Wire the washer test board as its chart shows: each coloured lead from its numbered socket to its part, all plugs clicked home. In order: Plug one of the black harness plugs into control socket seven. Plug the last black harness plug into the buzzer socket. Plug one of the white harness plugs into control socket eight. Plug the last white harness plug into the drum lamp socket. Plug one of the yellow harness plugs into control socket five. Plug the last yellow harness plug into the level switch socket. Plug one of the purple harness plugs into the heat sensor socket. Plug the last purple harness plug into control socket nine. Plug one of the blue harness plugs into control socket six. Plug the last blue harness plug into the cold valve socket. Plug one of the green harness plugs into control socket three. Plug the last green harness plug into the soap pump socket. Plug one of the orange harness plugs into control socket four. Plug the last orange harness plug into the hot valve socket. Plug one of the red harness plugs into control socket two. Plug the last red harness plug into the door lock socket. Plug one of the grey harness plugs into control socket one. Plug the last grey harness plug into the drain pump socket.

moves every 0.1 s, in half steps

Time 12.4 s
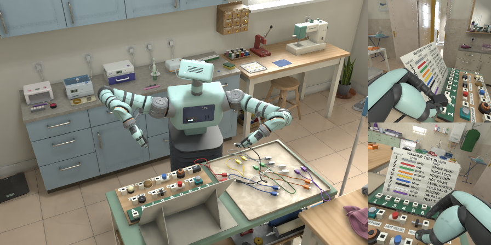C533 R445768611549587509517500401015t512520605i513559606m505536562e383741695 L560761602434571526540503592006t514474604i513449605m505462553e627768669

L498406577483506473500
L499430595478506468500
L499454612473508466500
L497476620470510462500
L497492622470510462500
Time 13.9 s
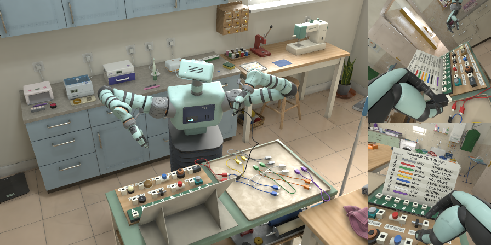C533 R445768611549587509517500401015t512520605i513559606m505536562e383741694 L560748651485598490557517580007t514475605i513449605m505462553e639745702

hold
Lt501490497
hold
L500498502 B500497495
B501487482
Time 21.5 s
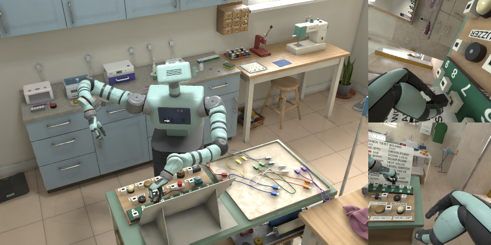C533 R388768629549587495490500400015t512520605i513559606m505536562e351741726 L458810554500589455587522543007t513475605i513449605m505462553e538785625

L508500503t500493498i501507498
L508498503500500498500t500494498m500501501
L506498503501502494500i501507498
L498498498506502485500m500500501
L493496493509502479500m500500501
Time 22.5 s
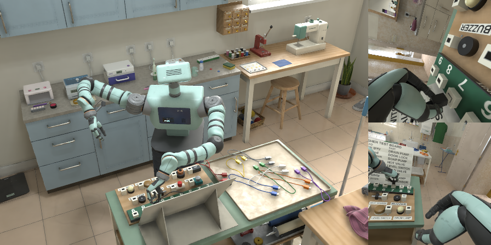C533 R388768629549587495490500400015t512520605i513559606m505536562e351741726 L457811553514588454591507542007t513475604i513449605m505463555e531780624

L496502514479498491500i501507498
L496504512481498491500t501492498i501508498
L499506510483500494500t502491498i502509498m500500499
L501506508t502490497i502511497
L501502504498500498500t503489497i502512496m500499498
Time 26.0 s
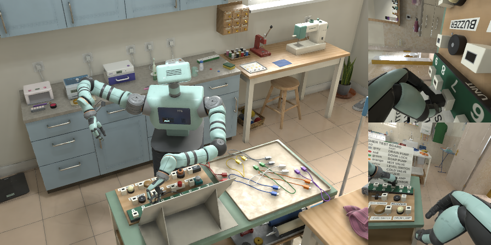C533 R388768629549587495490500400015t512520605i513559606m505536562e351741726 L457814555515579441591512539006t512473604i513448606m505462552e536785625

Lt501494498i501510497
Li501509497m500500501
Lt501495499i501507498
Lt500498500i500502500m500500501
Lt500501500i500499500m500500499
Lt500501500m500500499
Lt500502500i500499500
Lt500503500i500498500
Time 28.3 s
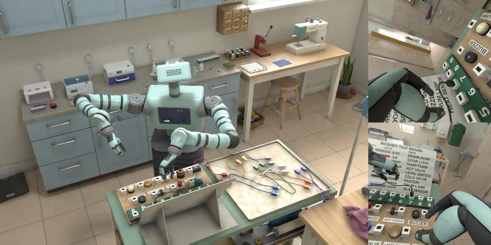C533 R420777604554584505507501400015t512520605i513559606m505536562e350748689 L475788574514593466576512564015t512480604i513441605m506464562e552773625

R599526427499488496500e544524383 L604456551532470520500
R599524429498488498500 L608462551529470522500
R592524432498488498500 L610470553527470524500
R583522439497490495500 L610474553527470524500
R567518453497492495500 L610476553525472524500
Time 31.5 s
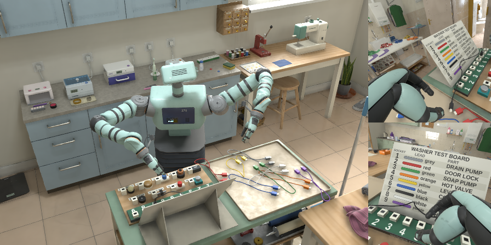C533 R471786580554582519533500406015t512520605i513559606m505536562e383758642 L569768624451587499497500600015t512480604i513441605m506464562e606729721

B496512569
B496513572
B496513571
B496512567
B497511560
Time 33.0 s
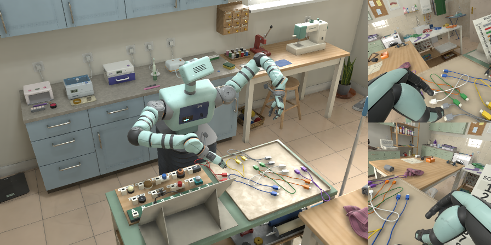C533 R538787591543582537567499426015t512520605i513559606m505536562e432759615 L612768669454587480459500591015t512480604i513441605m506464562e609729772

R493536515482494491500
R493550520477492490500
R491558521475492486500
R494562521475492483500
R501568521480492487500
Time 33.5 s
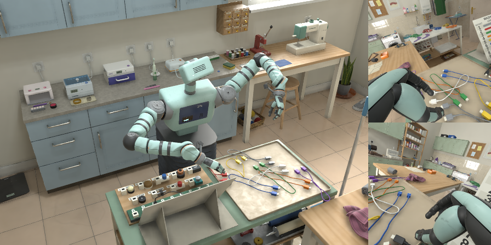C533 R537801595550584522570476433015t512520605i513559606m505536562e425768617 L612768669454587480460500591015t512480604i513441605m506464562e609729772

R508570519487492490500
R512562514492496494500
R511546509
R505524504
R500506503
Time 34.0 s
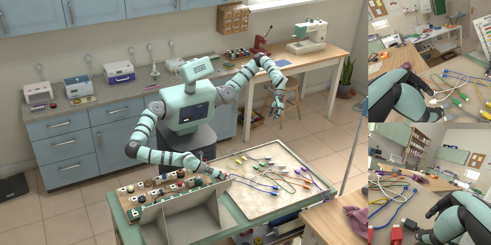C533 R540816598553582518571468437015t512520605i513559606m505536562e427781617 L612768669454587480460500591015t512480604i513441605m506464562e609729772

hold
hold
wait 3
R500496503
hold
hold
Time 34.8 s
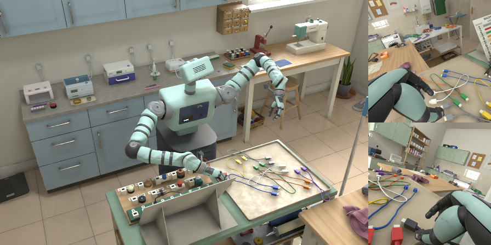C533 R540816598553583518571468437015t512520605i513559606m505536562e427781617 L612768669454587480460500591015t512480604i513441605m506464562e609729772

R499498502
hold
R502502501t500501500i500498500
R510512503498500496500
R516518502498498493500
R517520501498498493500
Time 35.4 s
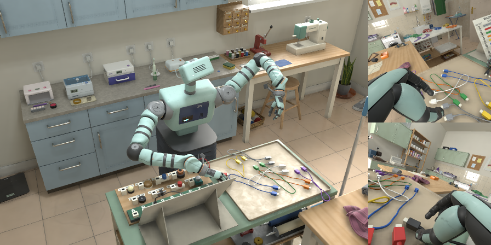C533 R543819598556581518571465438013t512521605i513557606m505536562e429784617 L612768669454587480460500591015t512480604i513441605m506464562e609729772

R516520502
R515520504
R514516505
R510510507
R505504504
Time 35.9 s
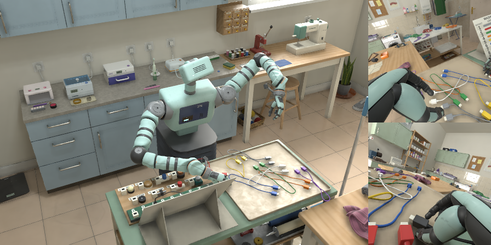C533 R547824598557581518570464439012t513522605i513557606m505536562e433790618 L612768669455587480460500591015t512480604i513441605m506464562e609729772

hold
R499502502t500499500
Rt500502500i500496500
Rt499504500i500494500
Rt499504500i500493500
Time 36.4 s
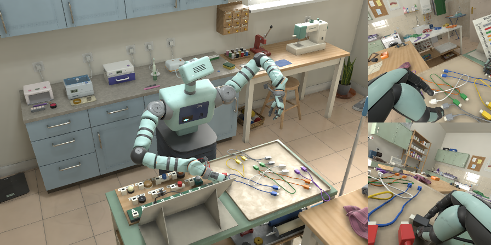C533 R547824598557581518570464439006t514526604i513553606m505536562e433791618 L612768669454587480460500591015t512480604i513441605m506464562e609729772

Rt499504500i501493500
Rt499504500
Rt499503499i501494498
Rt500507497i502490496m500500498
Rt500510496i502488495m500500497
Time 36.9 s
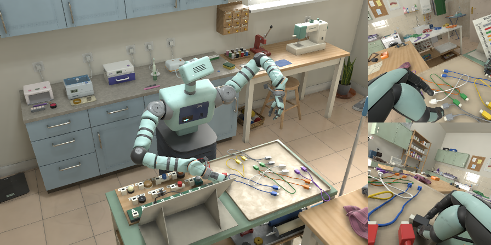C533 R547824598557581517570464439003t514527604i514549606m505537561e433791618 L612768669454587480460500591015t512480604i513441605m506464562e609729772

Rt500506498i501493498
R499492502t499505499i500496499m500500497
R497486500t500505499
R497476500m500500497
R498470503i501494498
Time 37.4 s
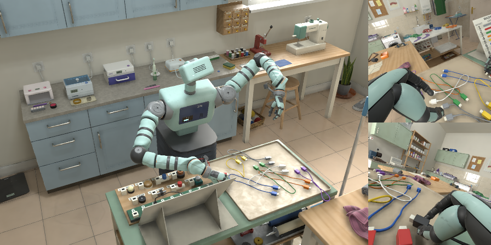C533 R547821598557581517570464439004t513527604i513550606m505537557e433789617 L612768669454587480460500591015t512480604i513441605m506464562e609729772

R498466503
R499468502
R499480502
hold
hold
hold
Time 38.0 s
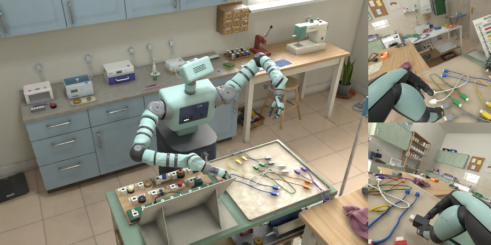C533 R547816598557581517570464439004t513527604i513549606m505537556e432786617 L612768669454587480460500591015t512480604i513441605m506464562e609729772

R497472500498500499500t501508498i501492498m500501499
R496444502t501509497i501492497m500500498
R493420500498496503500t501510497i501491497m500500498
R488404496495490506500m500500498
R477404487487482513500t501512497i502488496
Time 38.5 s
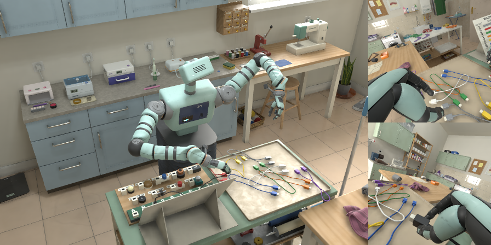C533 R546801598554582517573464442003t514527604i513549606m505537554e431773615 L612768669454587480460500591015t512480604i513441605m506464562e609729772

R467414480481472521500t501514496i502486495m500501499
R457438477477466523500t502515495i503484494
R451460475475464523500t502517494i503483493
R445476473473464522500t502519493i504481492
R443486472471464521500t502520492i504480491
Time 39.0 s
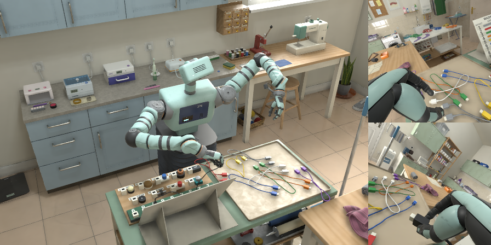C533 R533787591532594510592471475003t514528604i513549606m505538553e429761616 L612768669454587480460500591015t512480604i513441605m506464562e609729772

R442492471467464520500
R440496469465466519500t501519492
R439498468467468517500
R439500468466470514500
R437500470466472512500
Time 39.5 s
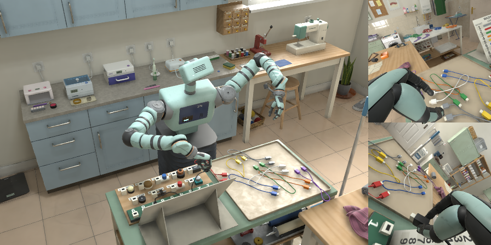C533 R517786581517598486598485513002t515529604i513549606m505538553e425761617 L612768669454587480460500591015t512480604i513441605m506464562e609729772

R439500471464472510500
R442500473467474507500
R450498477469478504500t500516494i503483493m500500499
R461498482475482503500t500510497i502488496e477500510
R470500487482488501500t500508498i502490497
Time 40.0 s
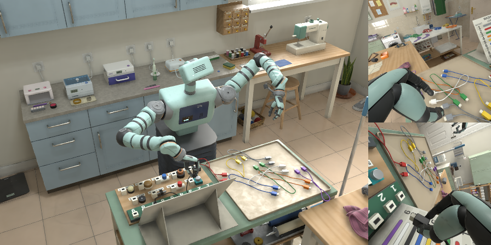C533 R503786573518591462593498537003t515528604i513549606m505538553e417762620 L612768669454587480460500591015t512480604i513441605m506464562e609729772

R485498493490494500500
hold
R499498502t500510497
hold
hold
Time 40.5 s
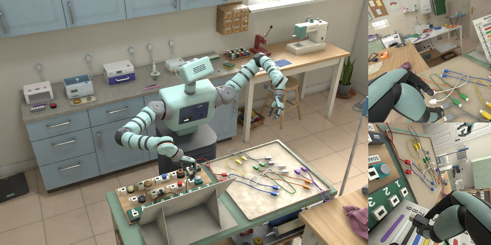C533 R501786572519589458592499540004t514527604i514549606m505538552e416763621 L612768669454587480460500591015t512480604i513441605m506464562e609729772

B498494501
B495483501
B493472500
B490462500
B487453500
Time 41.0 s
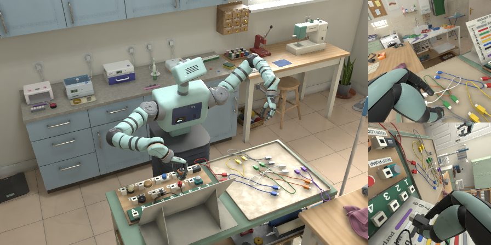C533 R487786569519589458592500540004t514527604i514549606m505538552e404763619 L598768667454587480459500591015t512480604i513441605m506464562e597729771

B485445501
R498496503 B484441501
B484439500
B484439500
B484441501
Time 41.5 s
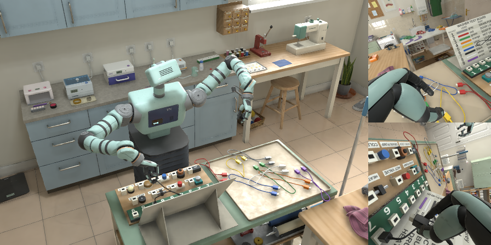C533 R457786565519589458592499540004t514527604i514549606m505538552e371763614 L568768663455587480459500591015t512480604i513441605m506464562e565729766

B486446501
B488454500
B490462500
B492472500
B495484500
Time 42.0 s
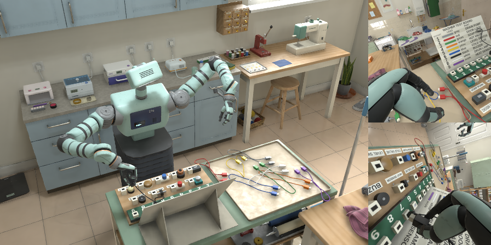C533 R431786561519589459592499540004t514527604i514549606m505538552e348763610 L542768658455587480459500591015t512480604i513441605m506464562e541729762

hold
hold
hold
hold
hold
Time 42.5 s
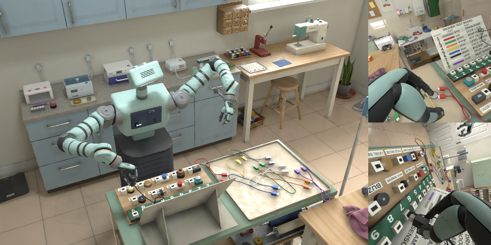C533 R432786561519589458592500540004t514527604i514549606m505538552e346763610 L543769659454587480459500591015t512480604i513441605m506464562e539729762

hold
hold
hold
R506520502
R509548502
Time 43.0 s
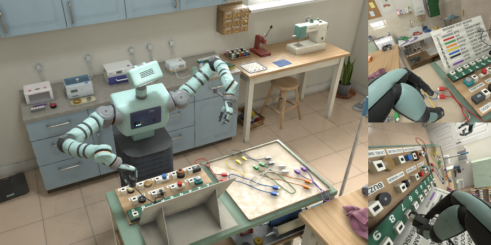C533 R433790561519589458592500540004t514527604i514549606m505538552e346764609 L543768659455587480459500591015t512480604i513441605m506464562e539729762

R507574501500498500500
R506588499
R504578501499500502500t502510497i501491497
R500558503
R499530504
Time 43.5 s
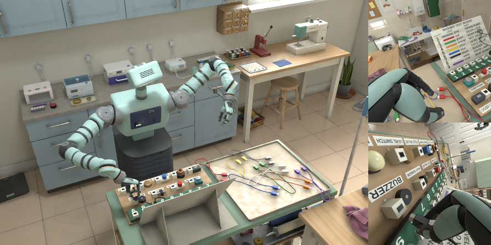C533 R434810561518589458591500541004t515527604i513549606m505538552e347774609 L542768659455587480459500591015t512480604i513441605m506464562e539729762

R498508503
hold
hold
R498510499
R498522499t500508498i501492498
R498518503501500498500t500507498i501493498m500500501
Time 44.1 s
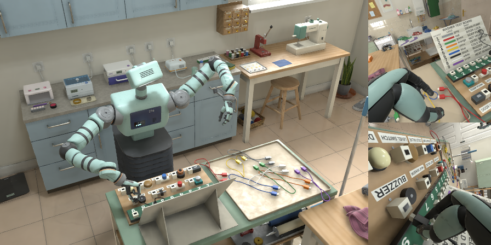C533 R434813560518589458591500541004t515528604i513550606m505538552e347776609 L542768659455587480459500591015t512480604i513441605m506464562e539729762

R495508509i501493498
R492496514t500506498m500499502
R491490518i500494498
R493488515
R494490511i501494498m500500501
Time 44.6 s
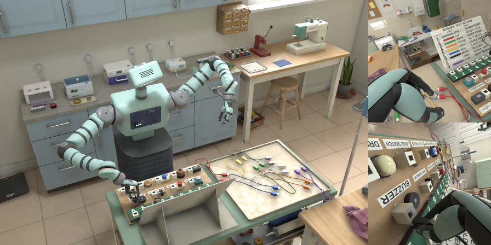C533 R433813563519589459591500541003t514527604i513550606m505537554e344776611 L542768659455587480459500591015t512480604i513441605m506464562e539729762

R494490511t501505499m500500501
R494490511
R493492512m500500501
R495492514t499506499i501493498
hold
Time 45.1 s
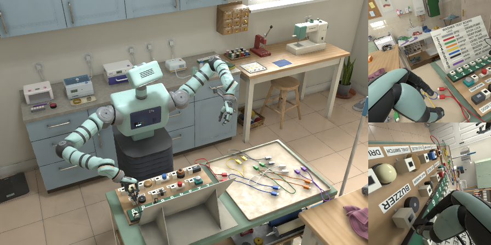C533 R431812566519589459591500541004t514527605i513549606m505537555e341774612 L542768659455587480459500591015t512480604i513441605m506464562e539729762

hold
R500488500
R500480497
R498480499e506488495
R500486500e505488496
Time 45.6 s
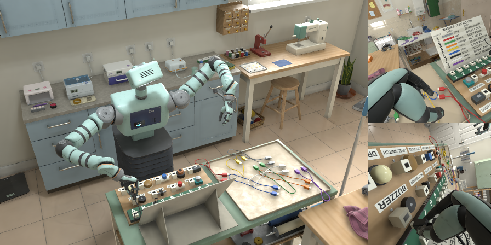C533 R431809566519589459591500541004t513527605i513549606m505537556e342772612 L542768659455587480459500591015t512480604i513441605m506464562e539729762

R500490500e504496498
hold
hold
hold
hold
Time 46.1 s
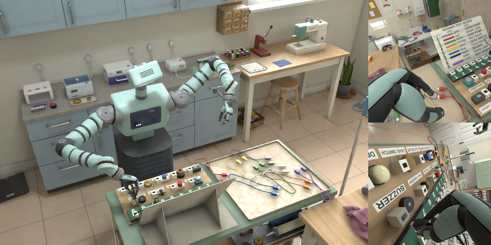C533 R432808565519589459591500541004t513527605i513549606m505537556e342772612 L542768659455587480459500591015t512480604i513441605m506464562e539729762

hold
hold
R498472503t501510497i502490497
R498446503502504501500t501511497i502489497m500500499
R499432504506516499500m500501498
R500430503507530498500
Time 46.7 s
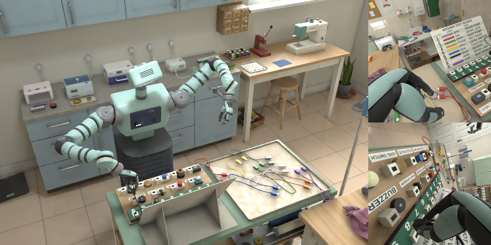C533 R431801566517590459592499538003t513527605i514549606m505537555e342767612 L542768659455587480459500591015t512480604i513441605m506464562e539729762

R499454504510538497500i502489496
R499482504511542496500m500500499
R499496504511546493500t501512496i501488495
R498500503511546493500t501514495i501486494
R496500505512546491500t501512497i501488496
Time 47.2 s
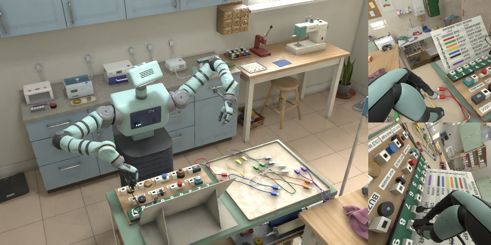C533 R431794566505593464600493495003t513527605i513548606m506538553e340761613 L542768659455587480459500591015t512480604i513441605m506464562e539729762

R498500506510546490500t502514496i503487495
R498500506507546491500t502512496i502488496
R496500505507546491500t502514496i502486495
R496498505507548488500t502516495i502484494
R495500506504548488500t502517494i503482493
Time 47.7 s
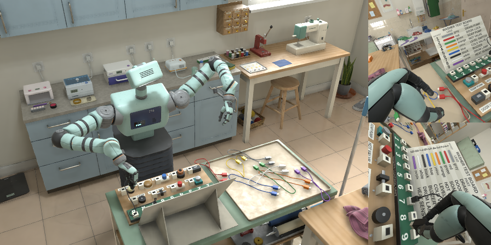C533 R430794567500596471586486452003t513527605i514549606m506538553e340759614 L542768659455587480459500591015t512480604i513441605m506464562e539729762

R495500506504546488500t503519492i503480491
R498500506503548487500t503521492i501479490
R498500506503548487500t503519493i500481491
R496504505501546488500t503517494i503483493
R496526505499542489500t502515495i503485494
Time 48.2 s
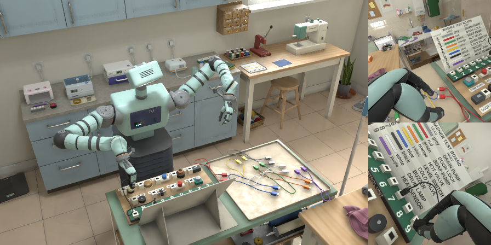C533 R430796568499597474555479419003t512528605i516548606m506538553e343759612 L542768659455587480459500591015t512480604i513441605m506464562e539729762

R496548505497536490500t502511497i500489496m500500499
R498554503499522494500i495490496e516522489
R499548504500510497500
R498528503
hold
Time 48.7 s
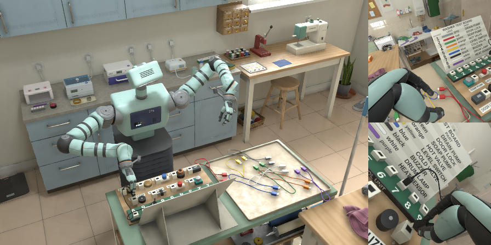C533 R429808569499596473538475411004t511527605i513548606m506538552e346764610 L542768659455587480459500591015t512480604i513441605m506464562e539729762

hold
hold
hold
R501500498499512502500
R502502497498524503500t502510497i502490497
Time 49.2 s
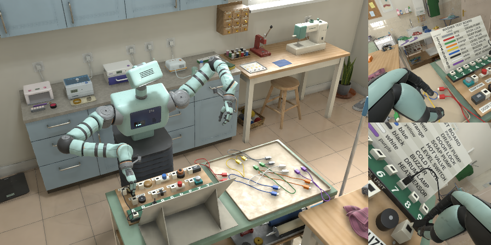C533 R430808569497596473535475410004t511527605i513548606m506538552e347765609 L542768659455587480459500591015t512480604i513441605m506464562e539729762

R502502497497518500500i502491497m500500501
R500504500
R498504503t502509498i501491497
R498504503t502508498m500500501
R496502505m500500502
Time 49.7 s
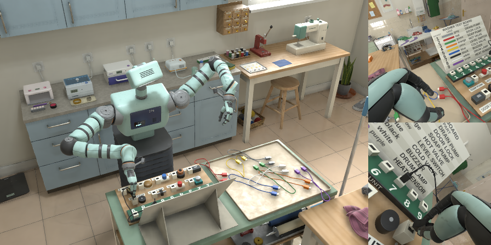C533 R430810568495596472528474407004t512526605i514548606m506538553e350766608 L542768659455587480459500591015t512480604i513441605m506464562e539729762

R496500505i501492497
R495498504502500501500
R496498502505498504500
R498498496515498507500
R499498489523498510500
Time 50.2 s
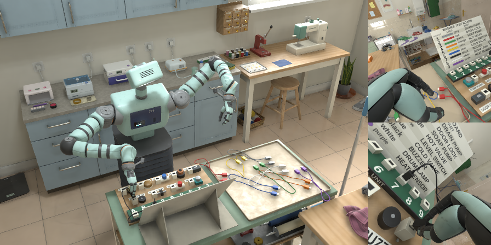C533 R429810569493597477529480406004t512526605i514548606m506538555e351765607 L542768659455587480459500591015t512480604i513441605m506464562e539729762

R499498492517498508500
R498498496509498505500
R498500499501500508500t501509498
R503502502495500514500t501510497i501491497
R506502505491500518500t501512497i501489497m500500499
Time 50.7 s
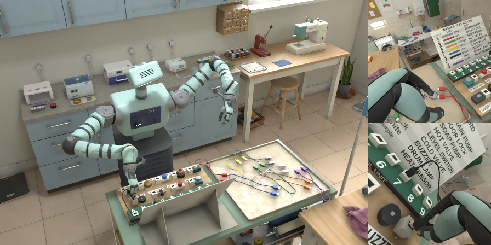C533 R430810567484597484531489406004t511526605i514548606m506538555e354764606 L542768659455587480459500591015t512480604i513441605m506464562e539729762

R508504506490502520500t502513496i501488496
R511506506491502518500t503514496i502487495m500500498
R509508505492500517500t504515495i503486494
hold
R497504500498500503500i502486495
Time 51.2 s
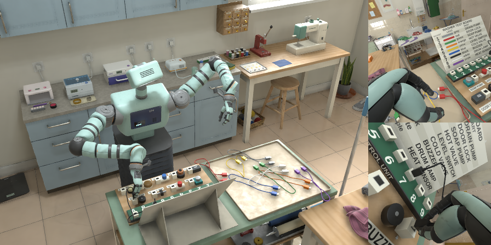C533 R432811568469592477533487406003t510528604i515548606m506538553e362764604 L543768659455587480459500591015t512480604i513441605m506464562e539729762

hold
hold
R497504500
hold
hold
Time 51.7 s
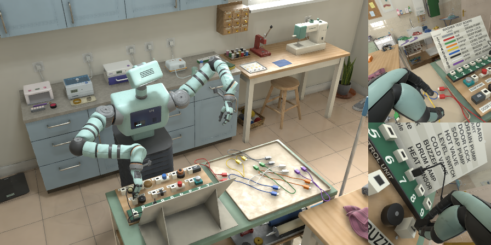C533 R432811568469592476533487406003t510528604i513548606m506538553e363764604 L543768659455587480459500591015t512480604i513441605m506464562e539729762

hold
hold
R490500503498504486500t504516495i503483493
R485498506496508476500t504520493i504480491
R488500503502508484500i504479491
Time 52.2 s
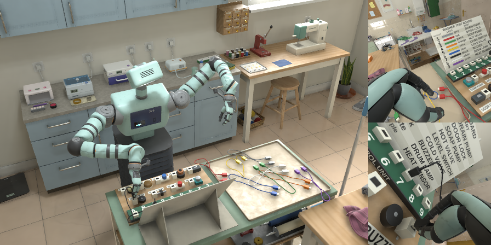C533 R431811569476594476529483406003t510528604i513548606m506538553e359765605 L543768659454587480459500591015t512480604i513441605m506464562e539729762

R493500499511504499500
R500500497513500510500
R502502497509498515500
R504502498501500516500
R506504502492500514500
